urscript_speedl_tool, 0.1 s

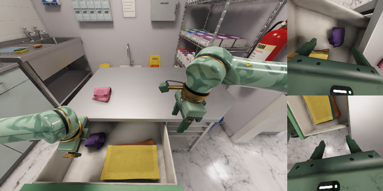R 127 303 215, -11 99 1, 0 -1 100, 66. L -260 406 197, -21 94 27, 1 -28 96, 110. Base. Head 0 40. Camera 1221, 0 64 77, 100 0 0

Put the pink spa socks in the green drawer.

speedl(in_tool([0.000, 0.000, 0.000, 0.00, 0.00, 0.00]), a=5) # right
rq_move(103) # right
speedl(in_tool([0.005, -0.001, -0.014, 0.00, 0.00, 0.00]), a=5) # left
rq_move(0) # left
set_base([0.000, 0.000, 0.00])
set_head([0.00, 0.00])
